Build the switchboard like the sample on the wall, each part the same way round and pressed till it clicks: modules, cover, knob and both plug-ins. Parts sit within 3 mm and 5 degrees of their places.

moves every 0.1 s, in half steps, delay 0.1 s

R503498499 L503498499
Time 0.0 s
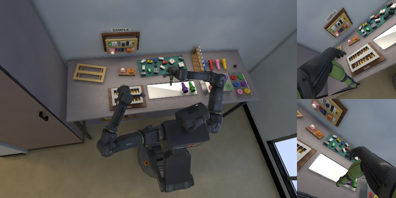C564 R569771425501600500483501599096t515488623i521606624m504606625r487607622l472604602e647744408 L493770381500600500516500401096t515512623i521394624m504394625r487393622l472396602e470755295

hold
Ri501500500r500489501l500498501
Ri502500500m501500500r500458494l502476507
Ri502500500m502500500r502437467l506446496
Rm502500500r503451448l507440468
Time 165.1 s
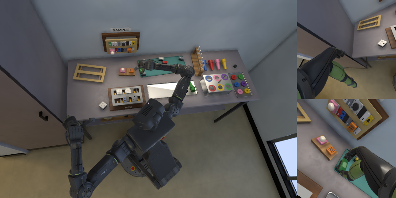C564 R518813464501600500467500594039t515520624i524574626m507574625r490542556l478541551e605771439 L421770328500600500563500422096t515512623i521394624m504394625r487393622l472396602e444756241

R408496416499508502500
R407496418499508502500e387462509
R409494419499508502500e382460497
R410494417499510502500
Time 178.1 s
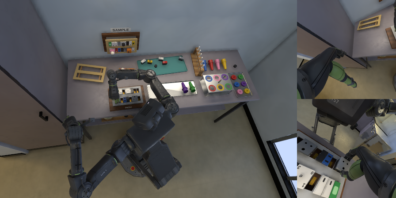C564 R473823400502600501518501402040t515519624i523574625m506574626r490543556l478542551e534790437 L421770328501600500563500422096t515512623i521394624m504394625r487393622l472396602e444756241

R503506499
R504508500
R504510502
R502510501
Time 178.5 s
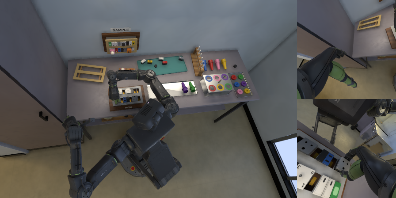C564 R473825400502600501519501402040t515519624i523574625m506574626r490543556l478542551e534791437 L421770328501600500563500422096t515512623i521394624m504394625r487393622l472396602e444756241

R503508499
hold
hold
hold
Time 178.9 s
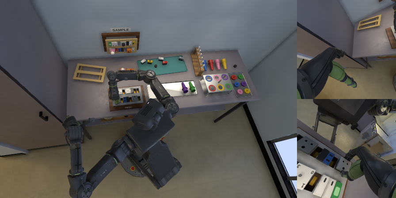C564 R473826400502600501519501402040t515519624i523574625m506574626r490543556l478542551e534792437 L421770328501600500563499422096t515512623i521394624m504394625r487393622l472396602e444756241

R503498499499500497500t505545481i498475493m499477491
R503500499t505547479i498474492
R503506499m499476491
R503514499t505547479
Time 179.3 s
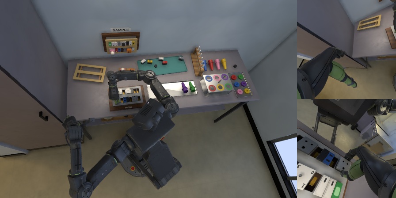C564 R473826400503600501519500402039t515519624i524574625m506574625r490543556l478542551e534792437 L421770328501600500563499422096t515512623i521394624m504394625r487393622l472396602e444756241

R503518499
R503520499
R503518499t505546480i497475492m499477491
R503520499
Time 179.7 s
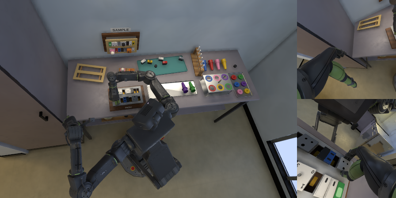C564 R473830400503600501519500402039t515519624i524573625m506573625r490543556l478542551e534794437 L421770328501600500563499422096t515512623i521394624m504394625r487393622l472396602e444756241

R503528499t505545481i497476493m500478492
R502534501t506547481i498476493m499477492e502508501
Rt506549480i498476493m499477492e504512500
hold
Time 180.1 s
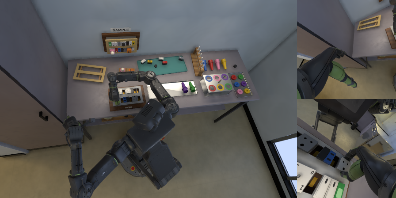C564 R473830400502600501519500402039t515517624i523572625m506572624r490543556l478542551e534794437 L421770327500600500563500422096t515512623i521394624m504394625r487393622l472396602e444756241

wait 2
R500536504
R500538504
hold
R500540504
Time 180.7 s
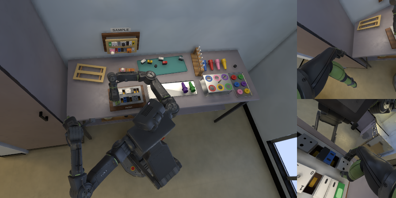C564 R473830400502600501519500402039t515517624i523572625m507572624r490543556l478542551e534794437 L421770327500600500563500422096t515512623i521394624m504394625r487393622l472396602e444756241

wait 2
R501520503t502527494i499488498m499488497
R503502499t500499500i500499500m500499500
R503500499t500498500i500502500m500502500
R502498501t500497500i500504500m500504500
R502488501t500492499i500511500m500510500r500499502l500499501
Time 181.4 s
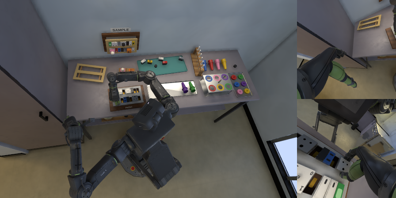C564 R473830399503600501519500402043t515514624i523573625m506573625r490543556l478542551e534794437 L421770327501600500563499422096t515512623i521394624m504394625r487393622l472396602e444756241

R503478499t500493499i500510500m500510500r500497503l500500503
R503474499t500498500i500504500m500505500r500498506l500499504
R503478499t500502501r500499504l501497504
Rt500503501m500499501l501498505
